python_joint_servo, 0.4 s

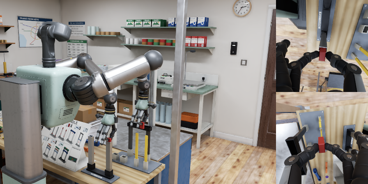R joints 122 38 -129 104 -68 22 -29, 524 -252 305, -4 0 -100, -100 0 4, 8, tips 0 -14 144, 23 78 145, 0 11 145, -23 78 145. L joints 109 -19 -106 99 -64 17 31, 311 -170 249, -5 0 -100, 100 3 -5, 13, tips 0 17 143, 23 -77 145, 0 -13 146, -23 -86 142. Torso joints 814. Base. Camera -787 -1124 814, 81 56 -20, 57 -82 2
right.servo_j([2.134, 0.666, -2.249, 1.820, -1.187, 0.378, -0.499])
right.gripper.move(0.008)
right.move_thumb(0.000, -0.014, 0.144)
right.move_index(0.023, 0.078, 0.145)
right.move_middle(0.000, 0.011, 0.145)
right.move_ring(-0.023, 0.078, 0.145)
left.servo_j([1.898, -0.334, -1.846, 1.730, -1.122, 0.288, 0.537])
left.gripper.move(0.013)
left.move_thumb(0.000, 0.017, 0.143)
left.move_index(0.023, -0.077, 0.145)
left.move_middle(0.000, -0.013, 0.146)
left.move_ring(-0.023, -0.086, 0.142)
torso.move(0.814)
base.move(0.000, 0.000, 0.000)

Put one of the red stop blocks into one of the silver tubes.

right.gripper.move(0.000)
right.move_thumb(0.000, 0.003, 0.136)
right.move_middle(0.000, -0.018, 0.128)
left.gripper.move(0.028)
left.move_thumb(0.000, 0.024, 0.145)
left.move_index(0.023, -0.097, 0.134)
left.move_middle(0.000, -0.021, 0.146)
left.move_ring(-0.023, -0.097, 0.134)
